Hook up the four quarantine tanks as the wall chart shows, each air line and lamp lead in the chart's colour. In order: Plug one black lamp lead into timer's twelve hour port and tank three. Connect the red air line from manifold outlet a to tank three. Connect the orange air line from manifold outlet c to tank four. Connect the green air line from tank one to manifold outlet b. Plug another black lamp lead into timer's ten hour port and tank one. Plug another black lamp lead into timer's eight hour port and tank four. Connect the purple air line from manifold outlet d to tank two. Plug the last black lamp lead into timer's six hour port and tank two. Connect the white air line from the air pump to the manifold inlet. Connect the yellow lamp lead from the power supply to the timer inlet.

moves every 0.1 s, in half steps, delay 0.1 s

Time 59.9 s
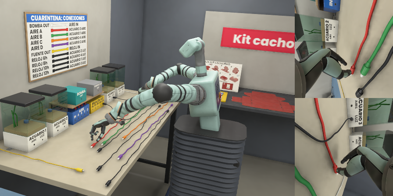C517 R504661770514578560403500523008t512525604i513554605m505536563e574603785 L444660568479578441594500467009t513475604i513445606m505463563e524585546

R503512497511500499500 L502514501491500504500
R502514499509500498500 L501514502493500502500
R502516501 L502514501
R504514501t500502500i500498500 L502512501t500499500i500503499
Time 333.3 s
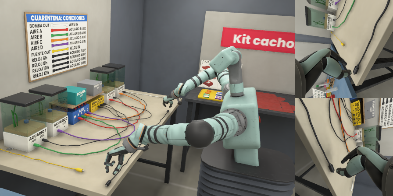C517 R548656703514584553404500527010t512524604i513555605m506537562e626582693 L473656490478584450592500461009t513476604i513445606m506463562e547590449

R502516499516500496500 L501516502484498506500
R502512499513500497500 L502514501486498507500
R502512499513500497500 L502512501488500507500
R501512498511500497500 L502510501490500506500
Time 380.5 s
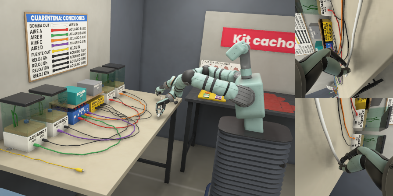C517 R537652779498574567400500498000t508535604i516546606m505538553e628597777 L532657677485574434598500478000t513469604i513452605m506463554e571582637

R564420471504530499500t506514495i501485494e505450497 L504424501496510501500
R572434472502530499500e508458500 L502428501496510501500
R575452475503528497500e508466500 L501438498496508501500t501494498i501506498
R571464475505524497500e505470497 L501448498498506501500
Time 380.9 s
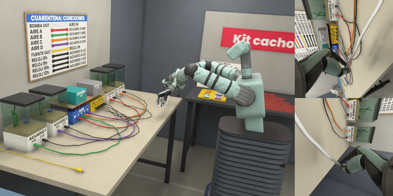C517 R552637773512573568402499519000t509535604i517544606m505538552e631587779 L532641677480572434596500471000t513469604i513452605m506463554e573573633

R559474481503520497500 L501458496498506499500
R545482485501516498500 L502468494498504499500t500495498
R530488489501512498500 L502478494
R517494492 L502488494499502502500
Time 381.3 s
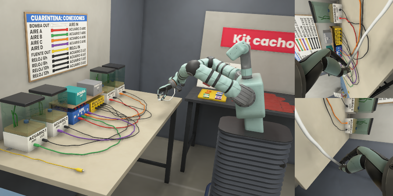C517 R563633770522571567405500531000t509535604i517544606m505538552e633583779 L532633677477571433595500467000t513469604i513452605m506463554e574569630

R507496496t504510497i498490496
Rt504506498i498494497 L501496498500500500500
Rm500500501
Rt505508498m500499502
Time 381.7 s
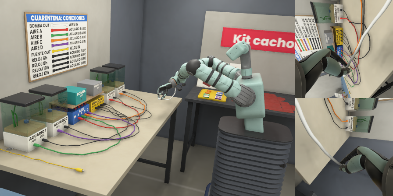C517 R565632770523571566406500533000t508533604i514545605m505538552e633582779 L532632676476571433594500467000t513469604i513452605m506463554e574568630

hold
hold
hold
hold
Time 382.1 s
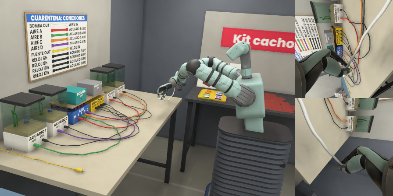C517 R565632770523571566406501533000t510533605i514545605m505537554e633582779 L532632676476571433594500467000t513469604i513452605m506463554e574568630

R494502500500498500500 L502504499
R482510504500494500500 L502512499500498500500
R466524510499488502500 L502524499502496499500
R453536514498482501500 L501534498502494499500
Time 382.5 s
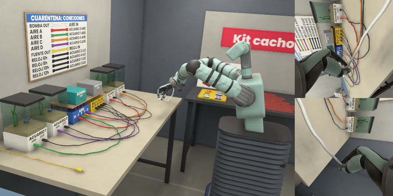C517 R561634770521571567405501530000t510534605i514545605m505537554e632585779 L532635677477571433595500468000t513469604i513452605m506463554e573570631

R443546520498478501500t504509497i501492497 L501544498502492499500
R436554522498476501500t504511497i501491497m500501499 L502550499504492499500
R439554521498474501500t504512496i502489496 L502548499504492501500
R446552517497476503500t504513496i502488496 L501544498502494501500
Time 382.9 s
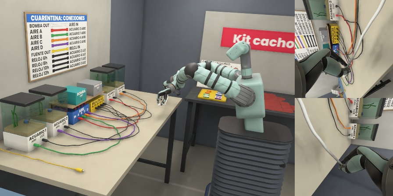C517 R548646775511573568401502515000t510534605i514545605m505538554e629595778 L532645677482573434596500473000t513469604i513452605m506463554e572576635

R455548515497480503500t504515495i502487495m500500499 L502538499502494499500
R463544513498482501500t504515494i502486494e487528488 L502534499502494499500
R471538509499482502500t504516494 L501528498502496501500
R480534507499486502500 L501524496502498501500
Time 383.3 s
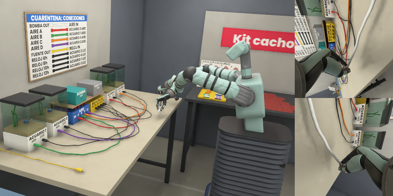C517 R537657779501574567400501500000t510534605i515544605m505538553e626601776 L532654677485573434598500478000t513469604i513452605m506463554e571582637

R487530503498488501500 L503518497502498501500
R494524500499490502500 L502512499502498501500
R498514499499494502500t503513495i500489495 L502508499502498501500
R502506501t503509497i499493497
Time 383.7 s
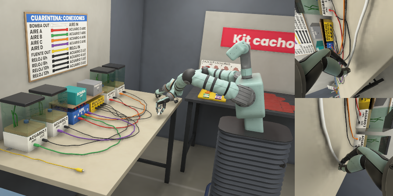C517 R534664780495574567400501492000t511534605i516544605m505538553e626605776 L532659677486574434598500480000t513469604i513452605m506463554e571584638

R502502499t502507498i499494498m500500501 L501500498
Rt503507498 L501498498
hold
Rm500500501
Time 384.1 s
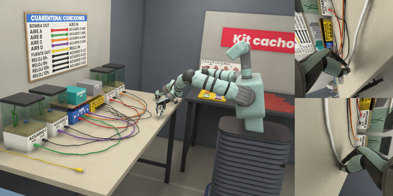C517 R534665780495575566400500492000t510534605i514544605m505538554e626605776 L532659677487574434598500480000t513469604i513452605m506463554e571585638

hold
Rt503501499i500500499m500499502
Rt503489500i499512500m500499503
Rt503481500i499520500m500499506
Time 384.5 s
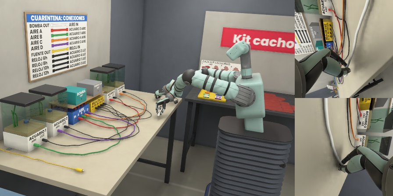C517 R534665780495575566400500492000t512532604i514546605m505537556e626605776 L532659677487574434598500480000t513469604i513452605m506463554e571585638

Rt501481500i499519500m500500504
Rm500500502
Rm500500503
Rt500498500
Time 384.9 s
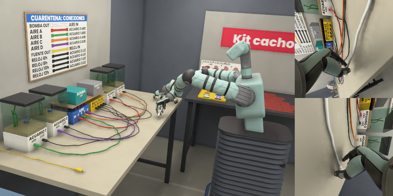C517 R534665780495575566400500492025t513514604i513565605m505537560e626605776 L532659677487574434598500480000t513469604i513452605m506463554e571585638

hold
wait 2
R502492499
R502488499
R503480497
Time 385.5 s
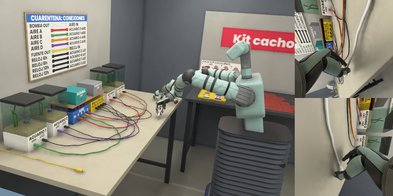C517 R534664780495575566400500492026t513513605i513565605m505536562e626605776 L532659677487574434598500480000t513469604i513452605m506463554e571585638

R503472497t500504500i500498500
R502474499498500499500t500509500i500492500
R502480501494500498500t500502500i500498500
R500480500486500498500t501506499i501495499m500500499
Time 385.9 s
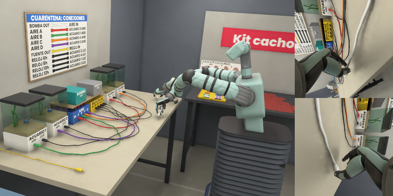C517 R534660780495576565400500492019t513518605i513561605m505536562e627603777 L532659677486574434598500480000t513469604i513452605m506463554e571585638

R500476500480500499500t500503500i500497500m500500501
R503474503478500498500t500504500
R503476503476500498500t500503500i500498501m500500501
R501476502475500500500t500503500i500496500
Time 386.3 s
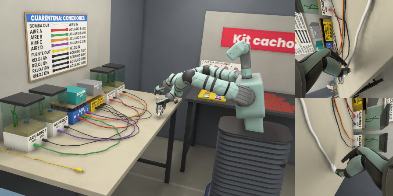C517 R534656780496585553400501492014t513521604i513558605m505536563e629600778 L532659677487574434598500480000t513469604i513452605m506463554e571585638

R501478502480500499500i500498500
R501484502484500498500t501508498i501493498m500500498
R501486502488500499500t500501500i500499500m500500499
R501490502492500500500t500504499i500495499m500500499
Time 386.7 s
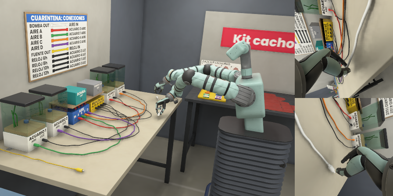C517 R534653781497592540400501492006t513526604i514553604m505536562e630599779 L532659677486574434598500480000t513469604i513452605m506463554e571585638

R502494501496500501500t499497501i499502501m500500501
Rt500501500i500498500
R502496499t500498501i500502501
hold
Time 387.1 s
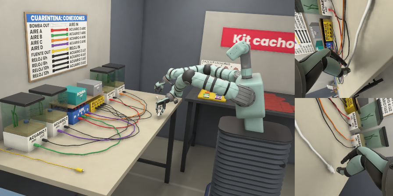C517 R534652782497593537400500492007t513525605i513554605m505536562e631599780 L532659677486574434598500480000t513469604i513452605m506463554e571585638

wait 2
R503498497502498501500
R503502497506498500500e493498494
R503508495512496501500
R504512493518494503500
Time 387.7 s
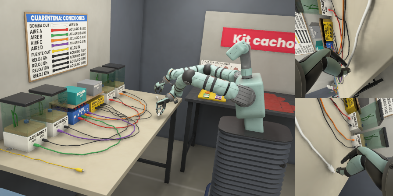C517 R534653782496591540400500490008t513525605i513554606m505536562e631598780 L532659677486574434598500480000t513469604i513452605m506463554e571585638

R504514493520492503500
R504516493520492503500
R503514495518494503500
R503514495516494502500
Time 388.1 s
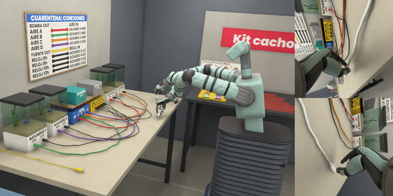C517 R534657781492585553401500485008t513525605i513554606m505536562e630600780 L532659677486574434598500480000t513469604i513452605m506463554e571585638

R503512495516494502500
R503510495514494502500
R503508497514494504500
R503508497512496503500
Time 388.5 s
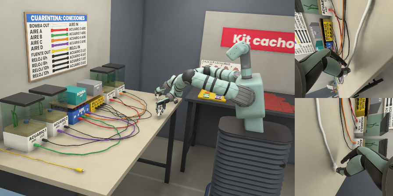C517 R535660781488578561402500480008t513525605i513554606m505536562e630603780 L532659677487574434598500480000t513469604i513452605m506463554e571585638

R503512497508498502500
R503514497504498501500
R501512496
R501510498t500502500i500499500
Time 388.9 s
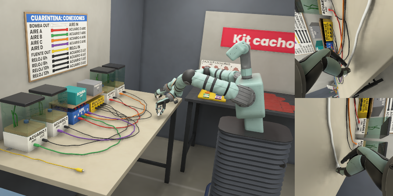C517 R535663781486575565402500478008t513525605i513554606m505536562e630605779 L532659677487574434598500480000t513469604i513452605m506463554e571585638

R502506499t500506499i500495499m500500499
R503502497t500502500i500498500m500501500
R503500497
Rm500500501
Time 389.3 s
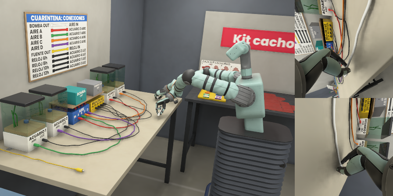C517 R535665781486575565402500478004t513528604i513551605m505537562e630606779 L532659677486574434598500480000t513469604i513452605m506463554e571585638

Rt500498500
Rt500505500i500494500
Rt500505500
Ri501493500
Rt500505500i501493499
